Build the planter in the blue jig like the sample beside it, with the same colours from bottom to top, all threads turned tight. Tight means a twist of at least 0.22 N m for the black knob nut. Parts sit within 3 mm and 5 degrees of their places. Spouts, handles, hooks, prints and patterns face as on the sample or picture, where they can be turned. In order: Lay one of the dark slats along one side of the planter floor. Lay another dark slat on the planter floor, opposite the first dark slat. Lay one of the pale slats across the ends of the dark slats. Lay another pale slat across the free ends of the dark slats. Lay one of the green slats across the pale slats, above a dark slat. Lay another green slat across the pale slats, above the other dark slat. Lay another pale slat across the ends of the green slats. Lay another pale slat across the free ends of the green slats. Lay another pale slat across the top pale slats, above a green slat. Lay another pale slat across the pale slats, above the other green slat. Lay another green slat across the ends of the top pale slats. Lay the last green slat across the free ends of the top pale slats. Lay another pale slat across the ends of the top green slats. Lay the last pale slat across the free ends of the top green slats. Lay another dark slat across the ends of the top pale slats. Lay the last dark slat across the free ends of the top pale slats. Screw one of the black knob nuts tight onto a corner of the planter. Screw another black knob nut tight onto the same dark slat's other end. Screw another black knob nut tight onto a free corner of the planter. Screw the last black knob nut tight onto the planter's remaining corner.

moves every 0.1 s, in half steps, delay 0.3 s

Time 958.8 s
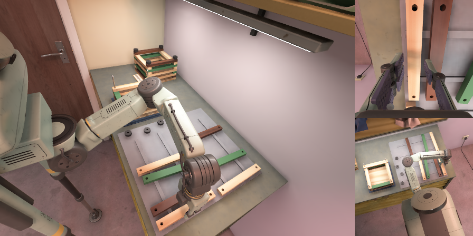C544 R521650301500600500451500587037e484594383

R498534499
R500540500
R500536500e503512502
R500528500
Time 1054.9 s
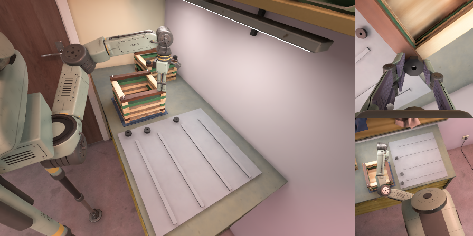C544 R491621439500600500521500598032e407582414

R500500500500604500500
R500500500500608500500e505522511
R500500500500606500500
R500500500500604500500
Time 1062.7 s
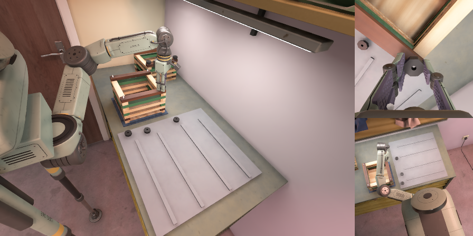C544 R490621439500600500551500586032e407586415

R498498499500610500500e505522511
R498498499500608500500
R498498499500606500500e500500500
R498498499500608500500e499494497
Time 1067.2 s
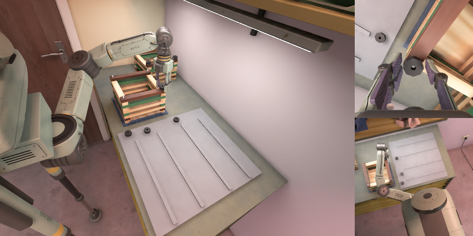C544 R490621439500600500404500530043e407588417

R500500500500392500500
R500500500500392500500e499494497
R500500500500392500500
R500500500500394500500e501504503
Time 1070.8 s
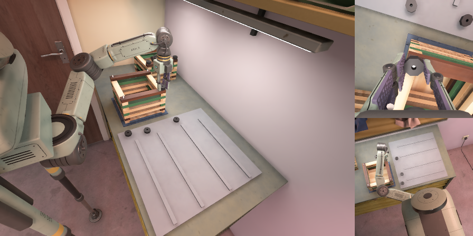C544 R490621439500600500417500444032e408593419

R498500499500576500500e504510505
R499500497500570500500e503496499
R498500499500564500500e494486494
R498500499500552500500
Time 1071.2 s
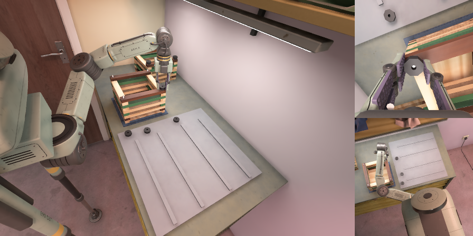C544 R491621439500600500400500498032e408593419

R498500499500530500500
R498500499500512500500
hold
hold
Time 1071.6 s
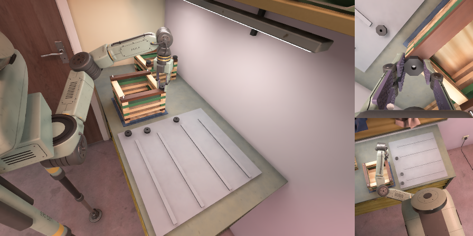C544 R491621439500600500406500533032e408592418

R498500499500522500500e500500500
R498500499500542500500
R498500499500552500500
R498500499500550500500e502508504
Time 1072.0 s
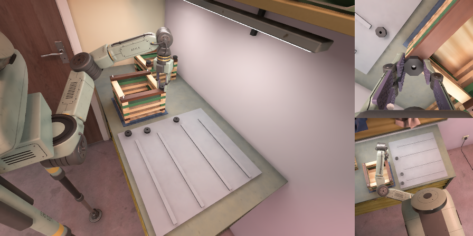C544 R491621439500600500408500540032e408592418

R498500499500532500500
hold
hold
R498500499500514500500
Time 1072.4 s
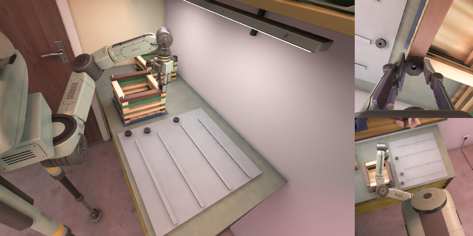C544 R491621439500600500425500566032e409594419

R498500499500524500500
R498500499500528500500
R498500499500528500500
R498500499500520500500
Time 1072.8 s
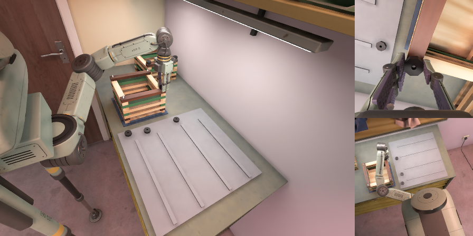C544 R491621439500600500432500573032e409594419

hold
hold
R498500499500514500500e498494499
R498500499500524500500e494484494
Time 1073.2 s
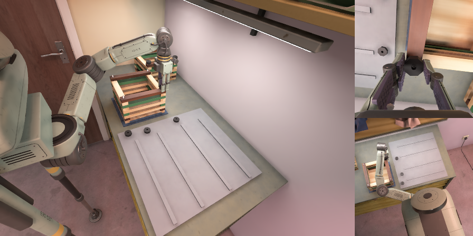C544 R491622439500600500441500581032e409596420

R498500499500528500500e491480492
R498500499500528500500
R498500499500520500500
hold
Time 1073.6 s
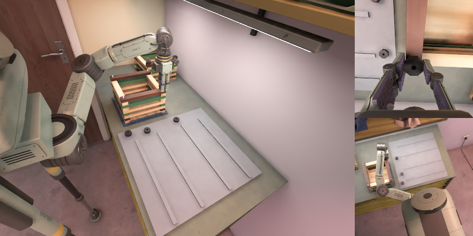C544 R491622439500600500452500588032e408593419

hold
R498500499502502501511
hold
hold
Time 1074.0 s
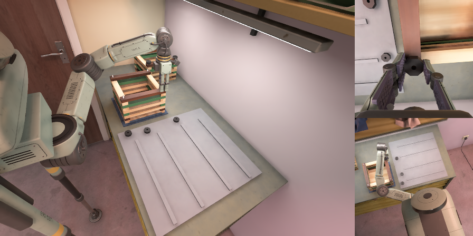C544 R491622439500600500459500591032e409593419

R500500500500500500500
hold
hold
R500500500500476500500e498490496
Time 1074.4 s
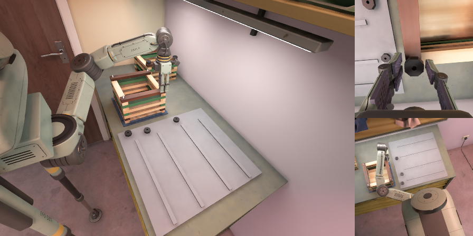C544 R490621439500600500460500592043e408593419

R500500500500450500500
R499498502500426500500e496482492
R500500500500406500500
R500500500500396500500e493474488
R500500500500394500500
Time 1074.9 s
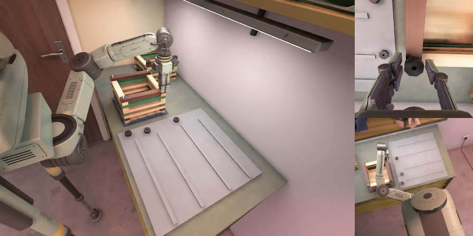C544 R490621439500600500439500579043e408591418

R500498500500398500500e494472487
R500500500500396500500
R500500500500394500500
R500500500500394500500e497496498
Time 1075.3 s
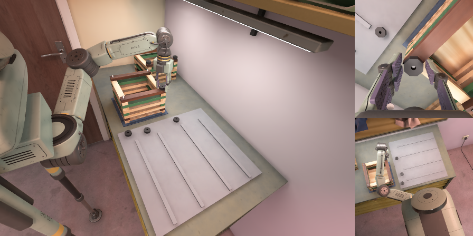C544 R490621439500600500401500516043e407585415

R500500500500396500500
R500500500500398500500e499504502
R500500500500396500500
R500500500500394500500e500500500
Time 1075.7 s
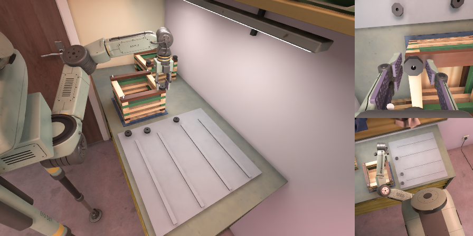C544 R490621439500600500418500442043e406583414

R500500500500394500500
R501500498500402500500e499496497
R500500500500416500500e502508504
R500500500500438500479
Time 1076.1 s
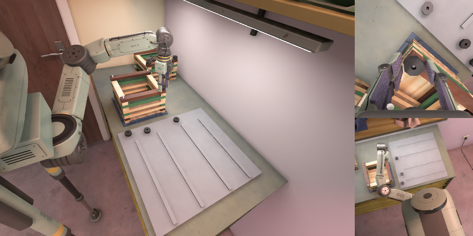C544 R490621439500600500482500402043e406583414

R500500500500462500500
R500500500500482500500
R500500500
R500500500500498500500
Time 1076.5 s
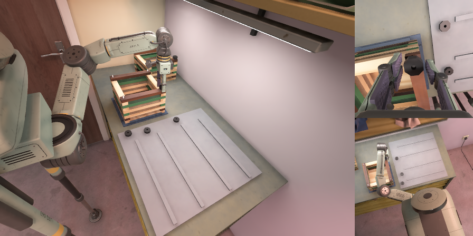C544 R490621439500600500537500407041e406583414

hold
hold
hold
hold
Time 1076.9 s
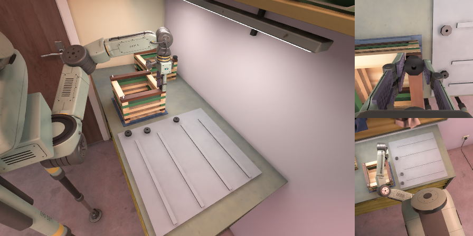C544 R490621439500600500542500409032e406583414

R500500500500512500500
R500500500500524500500
R500500500500530500500
R500500500500530500500
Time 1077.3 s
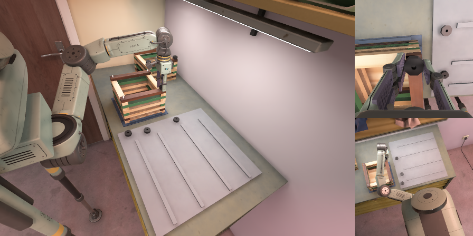C544 R490621439500600500541500409032e406583414

hold
R500500500500508500500
hold
hold
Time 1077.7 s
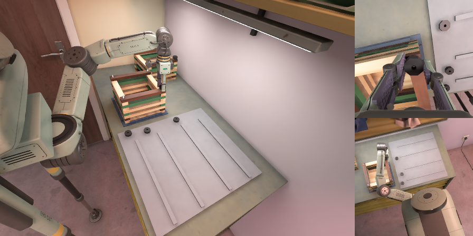C544 R490621439500600500524500403032e407585415

R500500500500504500513
hold
hold
hold
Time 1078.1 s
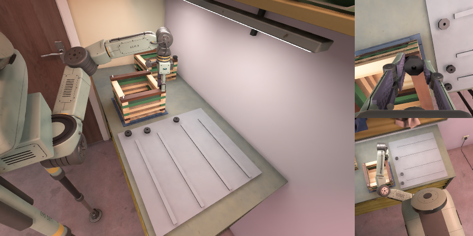C544 R490621439500600500523500403032e407585415

hold
hold
R500496500
R500488500
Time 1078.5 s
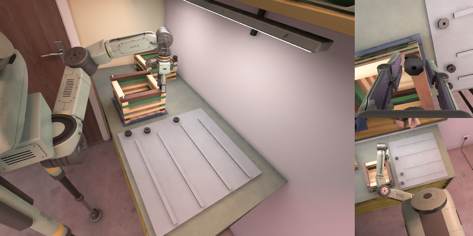C544 R490621439500600500522500402045e407585415

R502474497500498500500
R506458494500494500500
R522462481500476500500e523470487
R546480461500450500500e536470486
R561498449500430500500e545492497
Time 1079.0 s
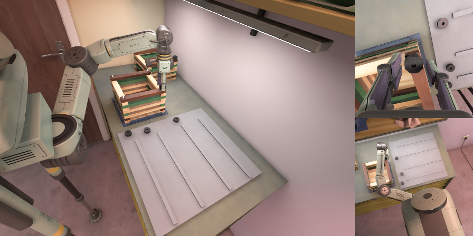C544 R491617438500600500523500403045e408583414

R564512444500420500500e549504502
R557530451500418500500e542518509
R544548462500418500500e529522510
R532566473500418500500e515524510
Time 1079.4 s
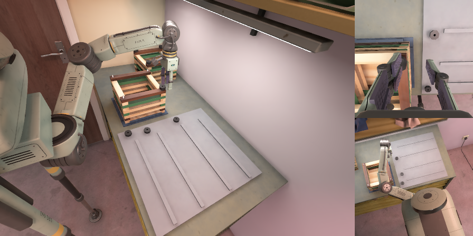C544 R501614430500600500558500419045e417580413

R519582482500420500500e505538518
R514588486500420500500
R515588488499424497500
R512580489501430498500
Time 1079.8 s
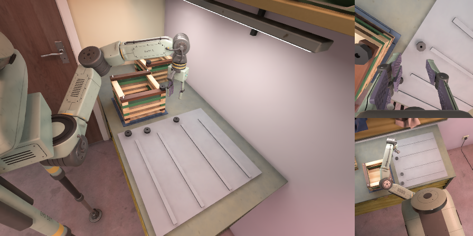C544 R509626422499600500594501467045e422586416

R508564491500444500500e504532512
R507548493500456500500e506536513
R505532496498472499500
R504516498500486500500
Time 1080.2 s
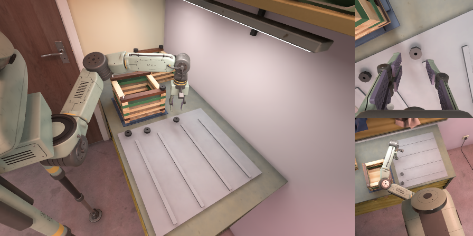C544 R512643420500600500598500519045e422592418

R500506500500494500500
R500500500
hold
hold
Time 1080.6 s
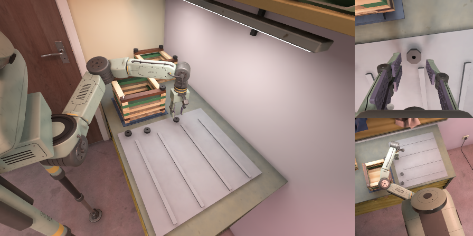C544 R513650419500600500593500537045e423596419

R500504500
R500512500
R499526502500498500500
R499534502
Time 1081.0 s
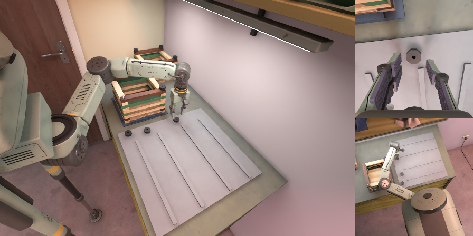C544 R513650419500600500593500538045e423596419

R500538500
R500538500
R500530500
R500516500
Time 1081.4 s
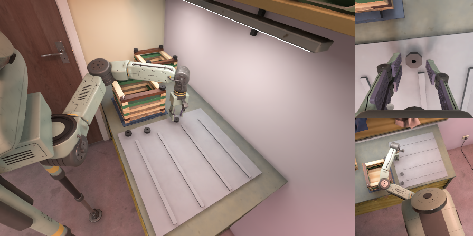C544 R513656419500600500592500538045e423599420

hold
hold
R500500500500500500477
R500502500
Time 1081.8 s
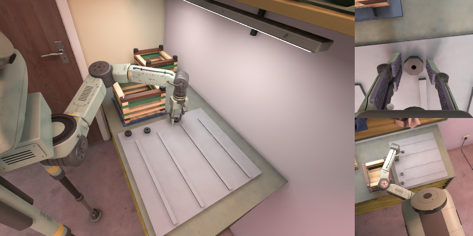C544 R513661419500600500592500538045e423602421

hold
hold
hold
hold
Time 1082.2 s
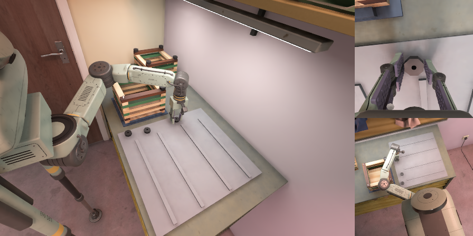C544 R513661419500600500592500538033e423602421

hold
hold
hold
hold
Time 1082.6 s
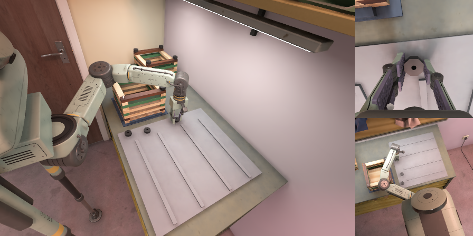C544 R513661419500600500592500538032e423602421

R500490500e498488496
R498478499
R488460497500496500500
R474444495500492500500
R453430491500486500500
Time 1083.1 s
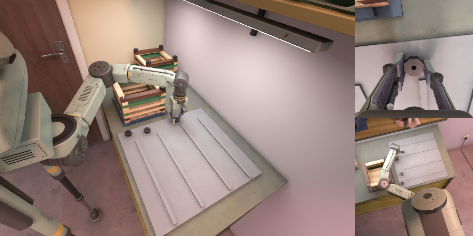C544 R513660419500600500592500538032e422600421

R435424486500482500500e438454485
R425422483499480502500e430450479
R423422482499478502500e432460479
R424420481499478502500e437484487
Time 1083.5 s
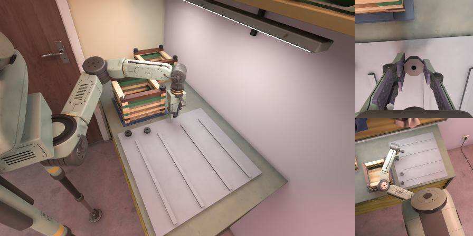C544 R506647418501600500589499545032e413592418

R423420482499478502500e440490486
R422424484499478502500e438484481
R418428482499476502500e440492482
R411442479499472502500e433502482
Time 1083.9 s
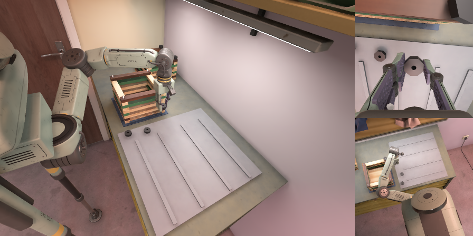C544 R489630414501600501581499559032e398587415

R403462479499468502500e428514481
R412482480499468502500e425506472
R427498483499470502500e430496465
R450504488497478501500e450494471
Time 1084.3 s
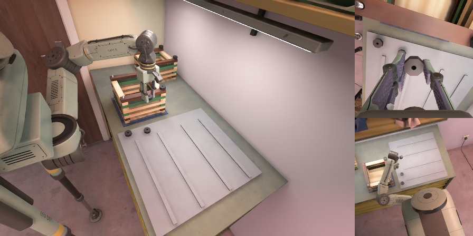C544 R471616410501600501568499573032e383587410

R470504494497488501500
R487502498
R496500499
hold
